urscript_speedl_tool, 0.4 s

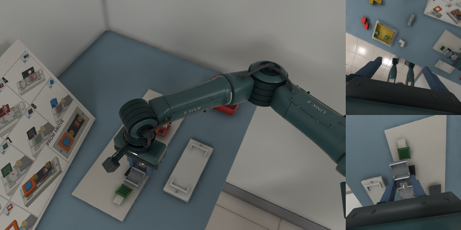R -53 686 349, -1 100 0, -89 -1 45, 38. L -118 411 -1, 0 100 0, 22 0 98, 110. Base. Camera 739, 3 80 60, 100 -4 0

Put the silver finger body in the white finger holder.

speedl(in_tool([-0.110, -0.179, 0.012, 0.02, 0.01, 0.00]), a=5) # right
rq_move(189) # right
speedl(in_tool([0.000, 0.000, 0.000, 0.00, 0.00, 0.00]), a=5) # left
rq_move(0) # left
set_base([0.000, 0.000, 0.000])
